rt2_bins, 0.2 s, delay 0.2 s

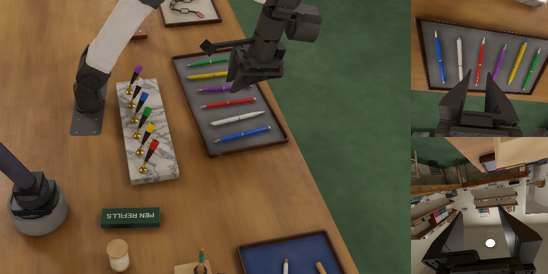R 362 -298 107, 97 2 -24, -3 100 -4, 75. L 390 287 76, -16 1 -99, -16 99 4, 34. Camera 255 -494 765, 7 67 -74, 100 -6 5

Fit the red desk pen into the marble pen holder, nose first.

0 128 128 128 128 128 128 0 129 129 117 124 136 131 159
